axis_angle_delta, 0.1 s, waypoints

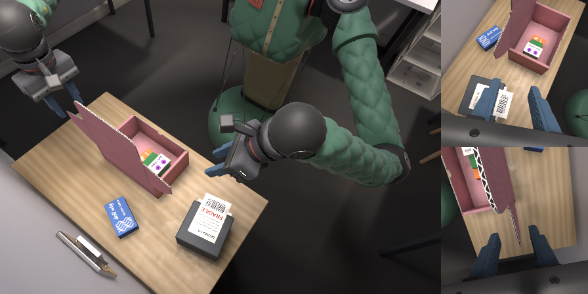R 896 -137 247, -1 11 -99, 100 -1 -1, 40. L 820 241 273, 23 -54 -81, -96 -27 -9, 40. Base. Camera 1054 368 788, -45 -23 -86, -57 82 8

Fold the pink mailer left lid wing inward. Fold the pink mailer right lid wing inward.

right position: 0.0 -0.1 -0.1; rotation: 0.70 -0.71 -0.10 0.4
left position: 4.6 -6.6 0.0; rotation: 0.85 0.27 -0.45 16.8
base: 0.0 0.0 0.0
